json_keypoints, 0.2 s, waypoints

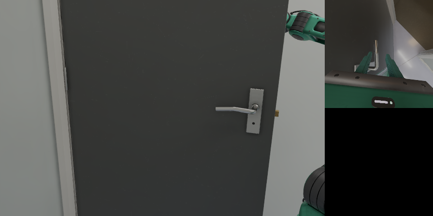R 629 -337 1194, 31 41 -86, 4 -91 -42, 50. Camera 234 914 1496, 51 -80 -31, -84 -54 1
{"arm": {"points": [591.4, -386.2, 1296.9, 627.6, -305.2, 1208.9, 630.3, -368.3, 1179.5]}}

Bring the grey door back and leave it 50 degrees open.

{"arm": {"points": [604.0, -377.4, 1287.7, 636.9, -293.0, 1201.6, 647.9, -355.4, 1172.8]}}
